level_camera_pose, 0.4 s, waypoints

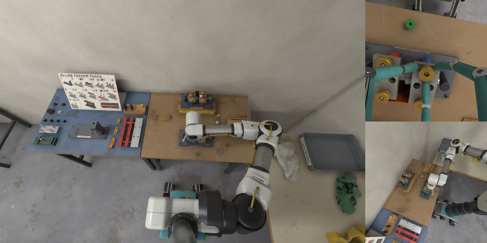R 54 1064 405, 0 100 0, -92 0 39, 34, tips 0 -23 199, 21 12 200, -21 11 200. Base. Camera 1168, 0 89 45, 100 0 0
R513766351500600500408500539034t500500500i500500500m500500500 B500500500

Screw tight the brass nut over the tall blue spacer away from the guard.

R513766351500600500421500439034t500501500
